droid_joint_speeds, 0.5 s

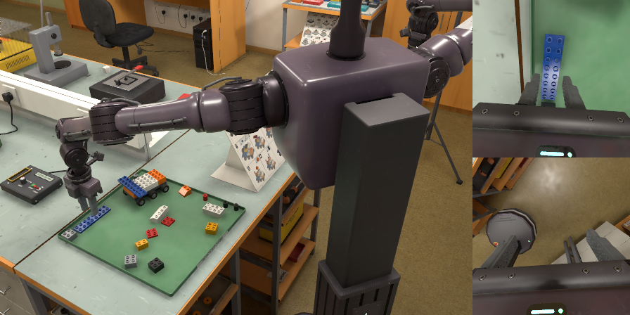R joints -5 117 -4 106 -73 23 110, 389 -473 303, 0 0 -100, 0 -100 0, 110. L joints 69 66 -100 49 -62 12 -154, 433 611 51, 0 0 -100, -77 -63 0, 35. Torso joints 815. Base. Camera -724 498 970, 78 -25 -57, -32 -95 -3

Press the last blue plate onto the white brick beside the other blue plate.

[0.00, 0.00, 0.00, 0.00, 0.00, 0.00, 0.00, 0.00, -0.01, 0.01, 0.00, 0.01, 0.02, 0.00, 0.00, 0.68, 0.000, 0.000, 0.000, 0.000]
